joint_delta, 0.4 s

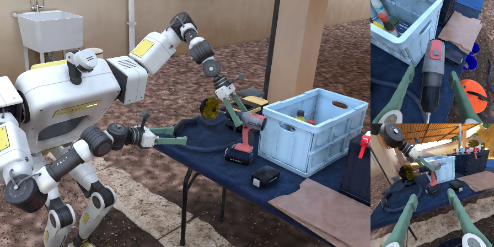R joints 105 14 -53 108 -43 -17 -104, 609 185 199, 23 95 -19, 97 -23 0, 85. L joints 29 132 18 115 -53 1 -21, 668 515 202, 59 20 -78, 33 -95 0, 96. Torso joints 167. Camera 1586 -753 849, -64 65 -40, 70 72 4

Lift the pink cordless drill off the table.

L500500500500500499500460
